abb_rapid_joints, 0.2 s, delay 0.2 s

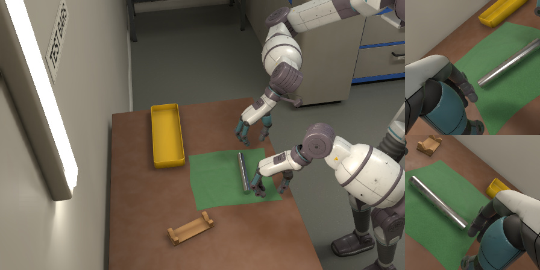R joints 58 49 -64 128 21 -84 70, 571 -133 880, 0 0 -100, 100 -2 0, 36, tips 21 29 153, 30 86 154, 6 86 154. L joints 39 33 -34 120 26 -80 26, 614 104 875, 0 0 -100, -94 34 0, 36, tips 21 -30 153, 30 -86 155, 6 -86 154. Torso joints 512. Base. Camera 1069 928 1897, -21 -73 -65, -95 31 -4
T_ROB_R: MoveAbsJ [57.7,49.4,-64.2,128.0,21.3,-83.5,70.3], vmax, fine, tool0;
T_ROB_R: g_MoveTo 36.3;
T_ROB_R: Set_thumb [21.4,29.5,153.1];
T_ROB_R: Set_index [29.7,86.4,154.3];
T_ROB_R: Set_middle [6.0,85.9,154.1];
T_ROB_L: MoveAbsJ [38.7,33.3,-34.3,120.4,25.7,-80.1,26.2], vmax, fine, tool0;
T_ROB_L: g_MoveTo 35.6;
T_ROB_L: Set_thumb [21.5,-30.1,153.1];
T_ROB_L: Set_index [29.8,-85.9,155.0];
T_ROB_L: Set_middle [5.8,-86.3,154.4];
Set_torso [512.5];
Set_base [0.0,0.0,0.0];

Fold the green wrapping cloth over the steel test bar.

T_ROB_R: MoveAbsJ [56.1,46.6,-65.8,126.0,17.3,-85.4,74.7], vmax, fine, tool0;
T_ROB_R: g_MoveTo 36.1;
T_ROB_R: Set_thumb [21.6,29.4,153.1];
T_ROB_R: Set_index [29.7,86.4,154.2];
T_ROB_R: Set_middle [6.0,86.5,154.5];
T_ROB_L: MoveAbsJ [36.7,30.9,-35.8,119.4,19.7,-80.1,30.0], vmax, fine, tool0;
T_ROB_L: g_MoveTo 36.2;
T_ROB_L: Set_thumb [21.8,-29.5,153.6];
T_ROB_L: Set_index [29.8,-86.1,155.0];
T_ROB_L: Set_middle [5.8,-86.6,154.7];
Set_base [0.0,-0.1,0.0];
